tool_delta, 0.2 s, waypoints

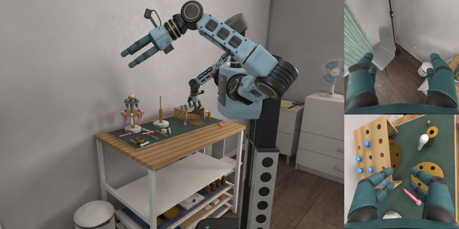R 174 472 1837, 7 87 48, 55 37 -75, 33, tips 19 -25 131, 19 24 131, -19 25 131, -19 -25 131. L -123 39 775, -84 54 1, 1 0 100, 112, tips 19 66 131, 19 -66 131, -19 -66 131, -19 66 131. Base. Camera 606, 0 28 96, 100 0 0

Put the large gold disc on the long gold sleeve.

R549523509471503546501t500499500i500500500m500500499r500500499 L500500500500500500500 B500500500
